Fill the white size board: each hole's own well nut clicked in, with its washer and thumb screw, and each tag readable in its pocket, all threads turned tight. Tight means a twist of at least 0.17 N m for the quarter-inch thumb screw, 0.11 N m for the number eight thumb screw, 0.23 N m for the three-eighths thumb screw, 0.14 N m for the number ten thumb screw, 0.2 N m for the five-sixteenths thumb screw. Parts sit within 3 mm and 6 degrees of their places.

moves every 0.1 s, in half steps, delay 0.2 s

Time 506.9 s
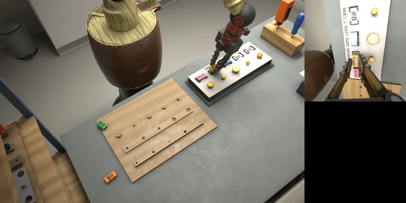C554 R548698434481598511552520417021e500553463

R496508503
R498506500
Re522500486
R500498500
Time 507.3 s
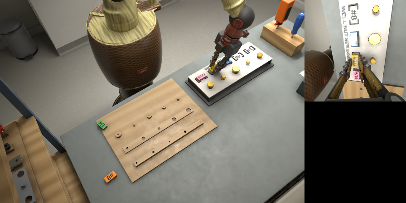C554 R547701434481597512552520417021e501554463

R502498502
R504498501
R502498500497500496500
R500498500497500492500
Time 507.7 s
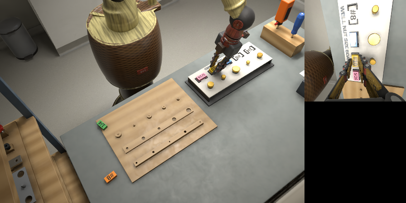C554 R548701434481597512552520417021e502554462

R498498502492500487500
R498498502489500482500
R496500503486500480500
R496500503488500480500
